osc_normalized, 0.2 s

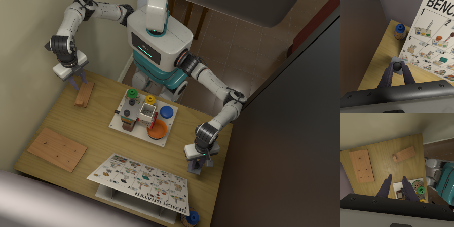R 519 -60 269, 0 0 -100, -100 -2 0, 38. L 441 573 224, 15 21 -96, 82 -58 0, 29. Base. Camera 730 506 1171, -39 -17 -91, -64 76 13

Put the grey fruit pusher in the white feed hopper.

[0.000, 0.000, 0.000, 0.000, 0.000, 0.000, 0.41, -0.036, -0.264, 0.125, 0.014, -0.004, -0.010, 0.73, 0.000, 0.000, 0.000]
